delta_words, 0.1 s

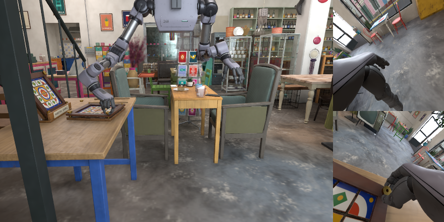R -337 327 1168, 0 100 0, 96 0 -28, 20, tips 15 28 124, 22 64 125, 5 63 125, -11 40 63, -27 38 56. L 388 179 1307, 0 100 0, -52 0 85, 96, tips 15 12 123, 26 -105 124, 5 -106 125, -16 -106 122, -40 -102 103. Base. Camera 1162, 0 27 96, 100 1 0

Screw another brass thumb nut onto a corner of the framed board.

R right 1 up 1 near 1 cw 15 close 15t501514496i499492498m500492497r500500498l500500498 L right 0i500500500m500500500 B500500500
